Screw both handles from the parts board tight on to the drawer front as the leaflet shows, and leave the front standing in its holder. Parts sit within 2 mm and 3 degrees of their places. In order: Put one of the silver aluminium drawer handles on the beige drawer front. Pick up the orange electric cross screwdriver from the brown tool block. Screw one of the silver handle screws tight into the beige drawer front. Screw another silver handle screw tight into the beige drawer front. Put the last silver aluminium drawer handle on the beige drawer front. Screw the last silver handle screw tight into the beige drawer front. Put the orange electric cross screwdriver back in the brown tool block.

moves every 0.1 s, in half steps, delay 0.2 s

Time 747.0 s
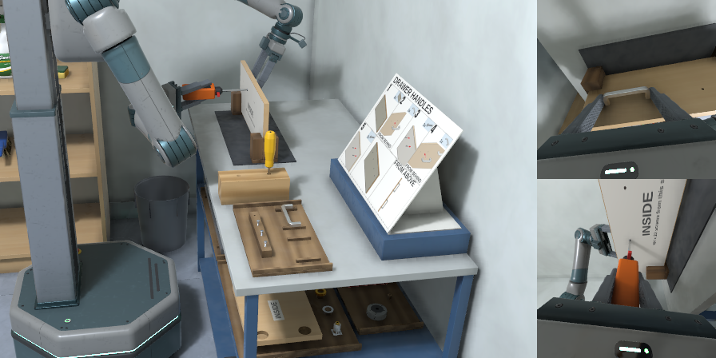C526 R454685795576488564495597524041e440684676 L491687810458590492518499402105e450604860

R467500494471492528500
R477498493466492537500e510496499
R487496492464494543500e518492511
R496498489465496547500e524488522
R508500485468500550500e528486527
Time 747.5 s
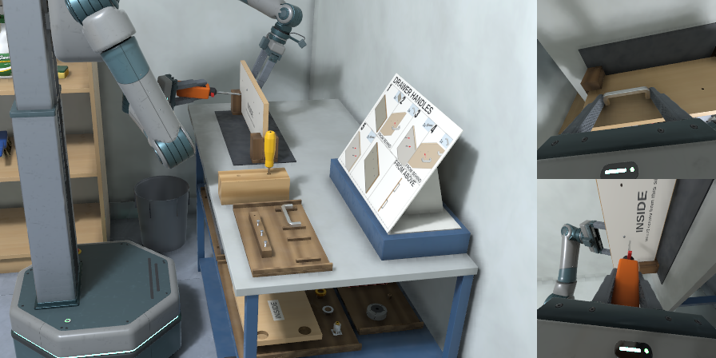C526 R449685794573513567477597507041e440684675 L491687810458590492518499402105e450604860

R518500479471502554500
R530500471474504555500
R538498462476506556500
R545494452481508557500
R548490440485510556500
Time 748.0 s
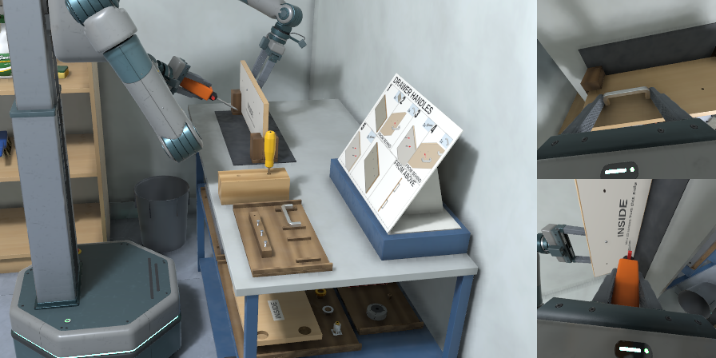C526 R453686790560554559441580486041e446681680 L491687810458590492518499402105e450604860

R548486427486508555500
R550482414488508552500
R549476400491506549500
R547472388492504547500e548454409
R541468375495502544500e557434378
